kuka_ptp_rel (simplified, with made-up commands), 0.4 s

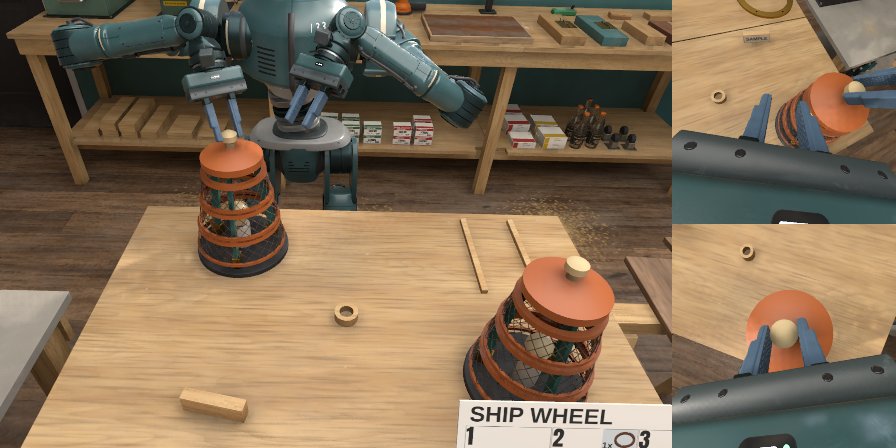R joints 99 47 -77 123 -97 82 48, 442 -104 301, 46 27 -85, 50 -86 0, 31. L joints 77 33 -52 128 -121 91 48, 447 39 339, 64 -42 -65, -55 -83 0, 30. Torso joints 489. Base. Camera 1286 109 766, -77 1 -63, -1 100 2

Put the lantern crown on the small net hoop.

R: PTP_REL {A1 -0.25, A2 0.17, A3 -0.13, A4 0.37, A5 -0.30, A6 -0.14, A7 0.17}
R: GRIP(0.0)
